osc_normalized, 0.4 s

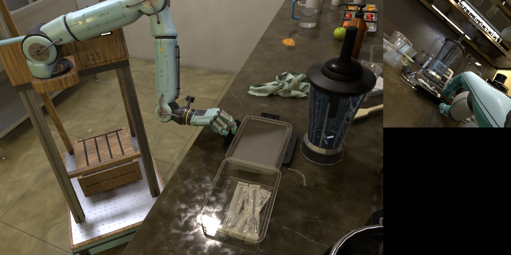R 647 467 26, 53 55 -64, 44 47 77, 17, tips 15 31 124, 24 63 125, 6 63 125, -10 40 66, -21 39 60. Camera 1424 91 765, -74 23 -64, 35 93 -7

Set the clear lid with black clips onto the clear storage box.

[0.000, 0.001, 0.000, 0.000, 0.000, 0.000, 0.85, -0.003, 0.028, -0.003, 0.000, -0.032, 0.000, 0.000, -0.030, 0.000, 0.000, 0.000, 0.000, 0.000, 0.000, 0.000]
